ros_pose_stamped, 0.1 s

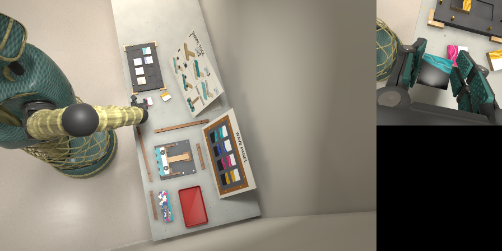R 537 -122 94, 3 60 -80, 100 -7 -1, 49. Base. Camera 551 -790 1601, 14 30 -94, 97 -24 7
pose: {position: {x: 0.5368, y: -0.1222, z: 0.0939}, orientation: {x: -0.696, y: -0.643, z: -0.229, w: 0.221}}
gripper: {position: 0.0488}
base: {forward: 0.0000, left: 0.0000, turn_left: 0.000}

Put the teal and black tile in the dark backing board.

pose: {position: {x: 0.5423, y: -0.0826, z: 0.0983}, orientation: {x: -0.743, y: -0.588, z: -0.248, w: 0.204}}
gripper: {position: 0.0399}
base: {forward: 0.0000, left: 0.0000, turn_left: -0.001}
